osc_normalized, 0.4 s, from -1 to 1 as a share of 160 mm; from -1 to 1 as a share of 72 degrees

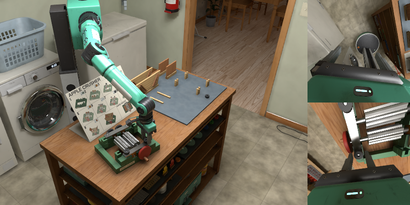R 280 -906 110, 0 1 -100, -41 91 1, 38. L 352 278 429, -1 0 -100, 0 -100 0, 110. Base. Camera 69 -2018 1138, 18 80 -58, 98 -22 0

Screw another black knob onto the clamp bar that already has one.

[-0.004, 0.000, 0.002, -0.002, -0.001, 0.703, 0.32, 0.000, 0.000, 0.000, 0.000, 0.000, 0.000, -1.00, 0.000, 0.000, 0.000]
